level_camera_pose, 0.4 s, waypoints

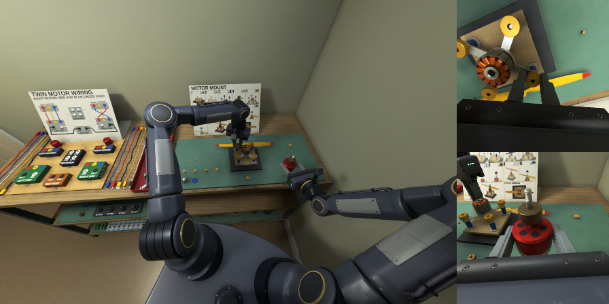R 276 584 388, -26 26 93, 96 0 27, 57. L 47 616 535, 0 100 0, -93 0 36, 23. Base. Head 20 52. Camera 716, 0 79 62, 100 0 0
R569646347474526593596500527057 L512654384500600500407500536023 B500500500 E500500

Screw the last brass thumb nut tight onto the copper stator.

R569646347474526593596500527047 L512654384500600500407500536038 E499500
